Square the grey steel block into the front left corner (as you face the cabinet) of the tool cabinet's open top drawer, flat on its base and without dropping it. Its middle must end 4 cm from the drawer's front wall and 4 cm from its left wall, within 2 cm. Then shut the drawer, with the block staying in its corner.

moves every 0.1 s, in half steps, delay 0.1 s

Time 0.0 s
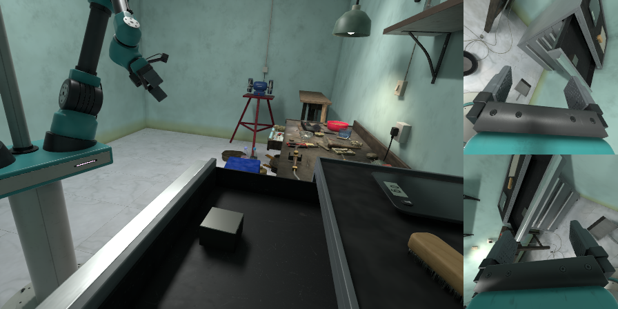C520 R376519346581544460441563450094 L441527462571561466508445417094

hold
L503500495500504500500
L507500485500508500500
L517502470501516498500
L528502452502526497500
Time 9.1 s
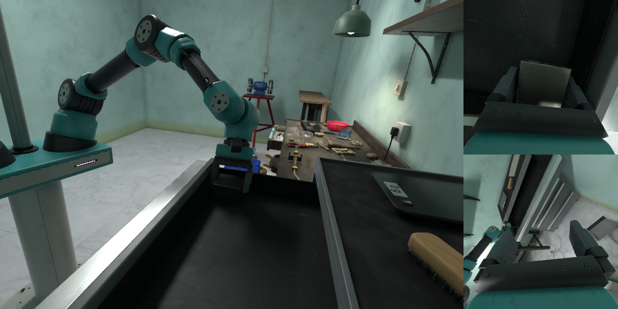C520 R376519346581544460441563450094 L502579392490591459403500524075

L500490500
L500474500
L500454500
L500442500
L498432499
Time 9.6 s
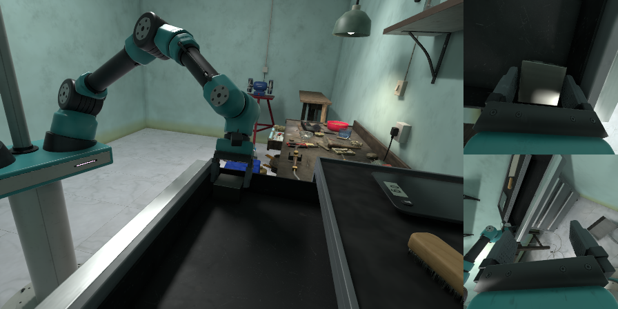C520 R376519346581544460441563450094 L502574392490591459403500524075

L493430500501502498493
L483446501506512490500
L470466502510522480485
L457484504513530473500
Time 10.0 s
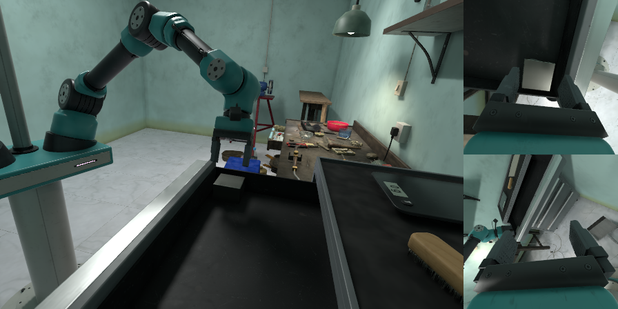C520 R376519346581544460441563450094 L500560392491592461404503527068

L449492505515536469490
L446498503516538468500
L448498503517538466490
L448498503517538466500
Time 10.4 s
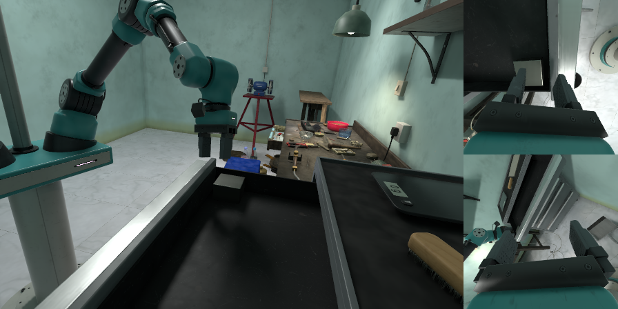C520 R376519346581544460441563450094 L490558393504596471416519552050

L447500504518536469491
L447498504518536469500
L447496502517538466490
L447498502516538468500
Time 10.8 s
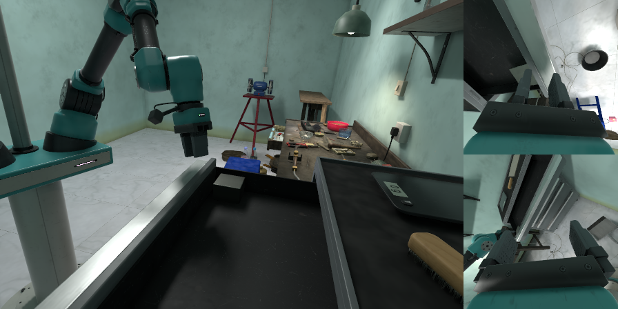C520 R376519346581544460441563450094 L479557394521596480441529575032

L448498500516538468490
L457502501516538468500
L462508500516538468494
L471520498512530474500
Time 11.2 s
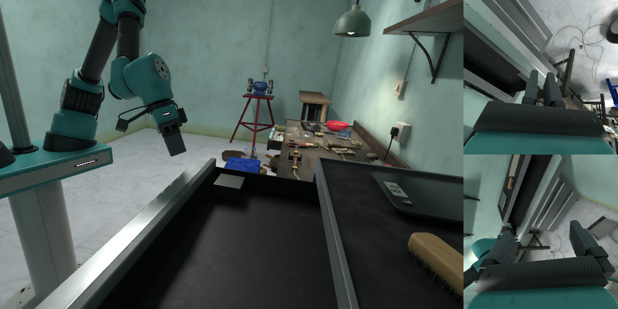C520 R376519346581544460441563450094 L468557394540590483473529592014

L478530498506520483493
L494548498504512490500
L505560496
L509550496
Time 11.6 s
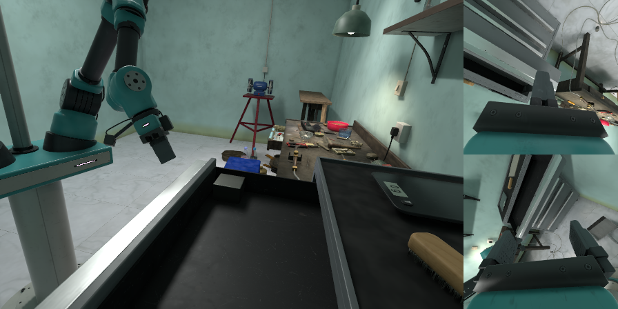C520 R376519346581544460441563450094 L463563394550585481492526596000

L508532498
L506516499
hold
hold
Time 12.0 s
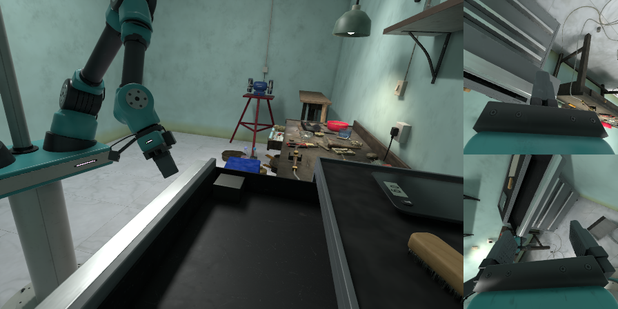C520 R376519346581544460441563450094 L465571393550585481493526596000

hold
L507500500
L515500498
L525500495
L531498492
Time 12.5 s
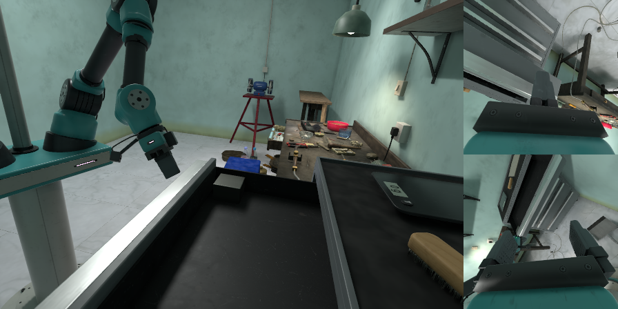C520 R376519346581544460441563450094 L466571393550585481493526596000

L537500490
L540500490
L555500488
L566500485
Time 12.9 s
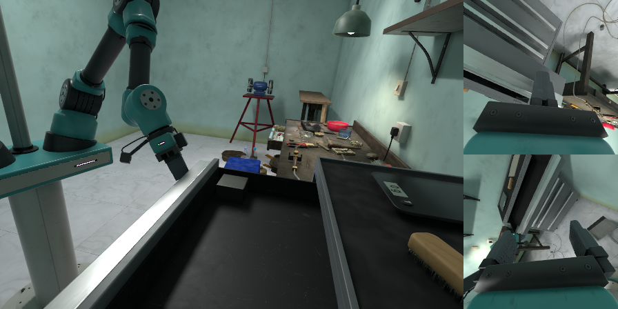C520 R376519346581544460441563450094 L474571391549585481493526596000

L576500482
L581500481
L584500480
L581500481
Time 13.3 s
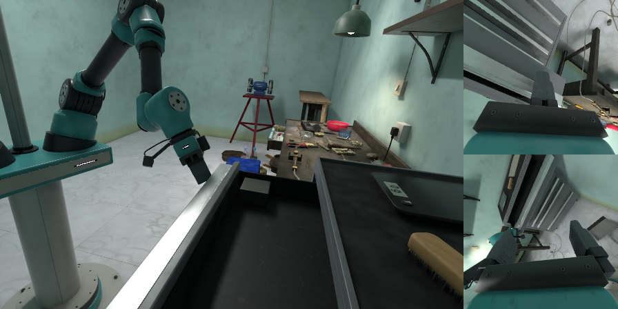C520 R376519346581544460441563450094 L489571387549585481493526596000

L581500481
L584500480
L582498479
L585498478
